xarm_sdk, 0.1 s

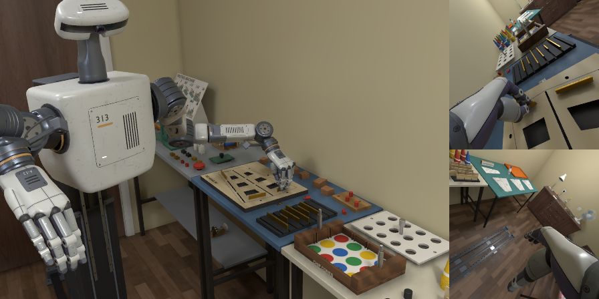R 444 -368 369, 0 0 -100, 100 0 0, 96, tips 15 -12 123, 21 106 124, 4 106 125, -13 107 122, -28 104 102. L 212 639 34, 11 -5 -99, -96 24 -12, 0, tips 15 -41 124, 25 -53 126, 7 -53 125, -10 -43 56, -22 -42 51. Base. Camera 1075 -665 751, -62 71 -34, 76 65 -5
right.set_servo_cartesian([444.4, -368.4, 368.8, 180.0, 0.0, 90.0])
right.set_gripper_position(850)
right.move_thumb(14.9, -12.0, 123.1)
right.move_index(21.1, 105.6, 124.2)
right.move_middle(3.9, 106.3, 125.3)
right.move_ring(-12.6, 106.7, 121.6)
right.move_little(-28.1, 104.4, 102.2)
left.set_servo_cartesian([211.6, 638.9, 34.0, -173.0, -0.9, -104.4])
left.set_gripper_position(0)
left.move_thumb(15.4, -40.9, 123.9)
left.move_index(24.7, -52.7, 126.4)
left.move_middle(6.7, -53.5, 125.0)
left.move_ring(-9.9, -42.5, 55.9)
left.move_little(-21.9, -41.6, 50.6)
base.move(0.0, 0.0, 0.0)

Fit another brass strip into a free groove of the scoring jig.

right.set_servo_cartesian([444.5, -368.3, 368.8, 180.0, 0.0, 90.0])
left.set_servo_cartesian([211.6, 638.8, 33.8, -173.0, -0.9, -104.4])
left.move_thumb(15.4, -38.9, 123.9)
left.move_index(24.7, -54.7, 126.4)
left.move_middle(6.7, -55.5, 125.0)
left.move_ring(-10.0, -42.7, 55.8)
left.move_little(-21.2, -40.8, 51.3)
